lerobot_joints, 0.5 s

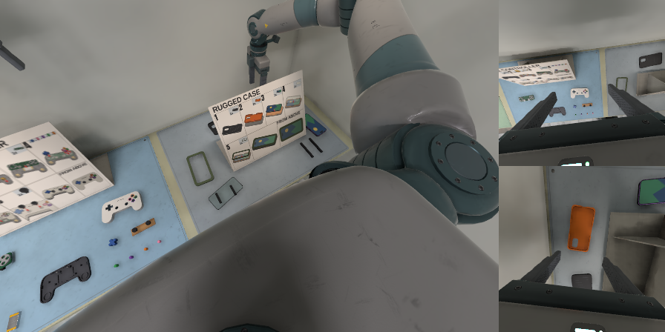R joints 97 44 -124 70 -74 65 -61, 701 -439 134, 0 0 -100, -99 14 0, 104. L joints 101 34 -72 72 91 -115 40, 697 282 469, 0 0 -100, 0 -100 0, 128. Torso joints 793. Base. Head -32 63. Camera 111 -34 696, 38 -24 -89, -52 -85 0
{"right_j1.pos": 97.1, "right_j2.pos": 44.3, "right_j3.pos": -123.5, "right_j4.pos": 70.1, "right_j5.pos": -74.3, "right_j6.pos": 65.2, "right_j7.pos": -61.2, "right_grip.pos": 81, "left_j1.pos": 100.7, "left_j2.pos": 33.8, "left_j3.pos": -72.2, "left_j4.pos": 71.7, "left_j5.pos": 91.2, "left_j6.pos": -115.2, "left_j7.pos": 39.6, "left_grip.pos": 100, "t1.pos": 793.2, "forward.pos": 0.0, "left.pos": 0.0, "turn_left.pos": 0.0, "pan.pos": -31.5, "tilt.pos": 63.1}

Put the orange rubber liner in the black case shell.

{"right_j1.pos": 89.8, "right_j2.pos": 44.7, "right_j3.pos": -121.9, "right_j4.pos": 60.3, "right_j5.pos": -73.0, "right_j6.pos": 62.3, "right_j7.pos": -70.6, "right_grip.pos": 81, "left_j1.pos": 100.7, "left_j2.pos": 33.8, "left_j3.pos": -72.2, "left_j4.pos": 71.7, "left_j5.pos": 91.2, "left_j6.pos": -115.2, "left_j7.pos": 39.6, "left_grip.pos": 100, "t1.pos": 793.3, "forward.pos": -0.2, "left.pos": 0.2, "turn_left.pos": 0.0, "pan.pos": -31.5, "tilt.pos": 63.0}
